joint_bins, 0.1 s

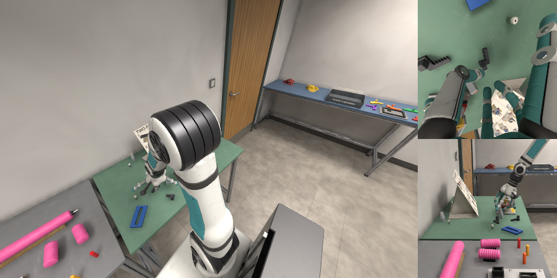R joints 10 7 138 0 10 28, 511 -79 92, 43 -8 -90, 70 -60 38, 28, tips 0 -22 147, 112 -36 130, 13 18 146, -13 18 147, -113 -37 129. Torso joints 673. Base. Camera -7 118 771, 47 -63 -63, -80 -60 0

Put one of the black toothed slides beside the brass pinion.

128 130 125 127 133 129 45 128 128 128 128 128 128 128 128 128 128 128 128 128 128 128 128 128 128 128
